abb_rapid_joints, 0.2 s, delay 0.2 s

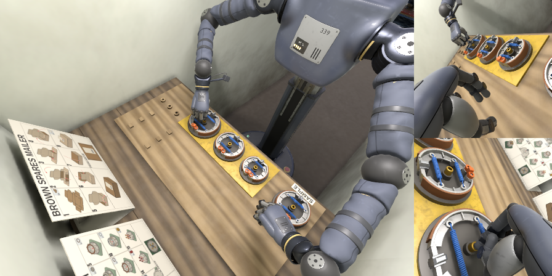R joints 10 59 -41 119 49 -43 1, 407 -199 71, 3 3 -100, 70 71 5, 0, tips 21 44 81, 18 46 123, 6 43 74, -10 40 67, -23 39 60. L joints 55 33 -41 46 98 -103 -113, 564 273 145, 2 -24 -97, 44 87 -21, 31, tips 15 -24 124, 24 -70 125, 7 -70 126, -10 -40 66, -22 -39 60. Torso joints 786. Base. Camera 806 239 800, -39 -40 -83, -75 66 3
T_ROB_R: MoveAbsJ [9.5,58.9,-40.6,119.3,48.6,-43.4,0.9], vmax, fine, tool0;
T_ROB_R: g_MoveTo 0.0;
T_ROB_R: Set_thumb [21.3,44.3,80.5];
T_ROB_R: Set_index [17.6,45.7,123.4];
T_ROB_R: Set_middle [6.1,43.4,74.0];
T_ROB_R: Set_ring [-10.2,40.1,66.6];
T_ROB_R: Set_little [-22.5,38.7,59.6];
T_ROB_L: MoveAbsJ [55.1,32.9,-40.8,45.9,98.2,-102.7,-112.7], vmax, fine, tool0;
T_ROB_L: g_MoveTo 31.3;
T_ROB_L: Set_thumb [15.4,-23.6,124.3];
T_ROB_L: Set_index [23.7,-69.7,125.3];
T_ROB_L: Set_middle [6.8,-70.1,125.7];
T_ROB_L: Set_ring [-9.8,-40.2,65.8];
T_ROB_L: Set_little [-21.6,-39.1,59.7];
Set_torso [786.1];
Set_base [0.0,0.0,0.0];

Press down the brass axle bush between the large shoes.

T_ROB_R: MoveAbsJ [9.1,58.6,-41.3,117.4,48.5,-42.4,-0.2], vmax, fine, tool0;
T_ROB_R: Set_thumb [21.3,44.4,80.6];
T_ROB_R: Set_index [16.7,49.1,124.8];
T_ROB_R: Set_middle [6.1,43.4,73.9];
T_ROB_R: Set_ring [-9.7,40.4,67.3];
T_ROB_R: Set_little [-22.5,38.0,60.0];
T_ROB_L: MoveAbsJ [55.6,32.5,-41.0,45.1,98.0,-102.8,-112.8], vmax, fine, tool0;
T_ROB_L: g_MoveTo 31.2;
T_ROB_L: Set_thumb [15.5,-23.5,124.3];
T_ROB_L: Set_index [23.6,-69.1,125.3];
T_ROB_L: Set_middle [6.8,-70.2,125.6];
T_ROB_L: Set_ring [-9.8,-40.2,65.1];
T_ROB_L: Set_little [-21.4,-39.1,59.7];
Set_torso [785.3];
